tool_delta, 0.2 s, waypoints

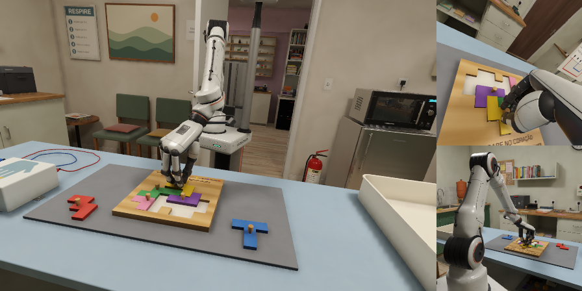R -99 348 650, -3 100 0, -64 -2 -77, 3, tips 21 53 177, 34 78 179, 9 78 178, -14 58 86, -30 57 78. Base. Camera 404, 2 32 95, 100 -7 0

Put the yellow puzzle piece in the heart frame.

R498500504500504500497t502506499i499496499m500499500r500500500l501500500 B500500500
